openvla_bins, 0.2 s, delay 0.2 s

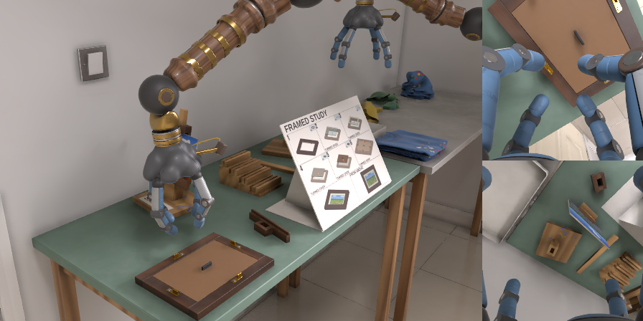R 413 -353 1705, 0 93 37, -71 26 -65, 195, tips 0 -110 179, 109 0 179, 0 109 179, -109 0 179. L -128 129 1091, 14 93 33, 85 6 -52, 59, tips 0 38 179, 43 0 178, 0 -41 179, -41 0 179. Base. Camera 1433, 0 -93 -37

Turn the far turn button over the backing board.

128 128 128 128 128 128 255 128 128 128 128 128 128 128 128 128 128 128 128 121 139 136 127 83 121 58 128 125 128 126 128 128 128 130 128 130 128 128 128 128 128
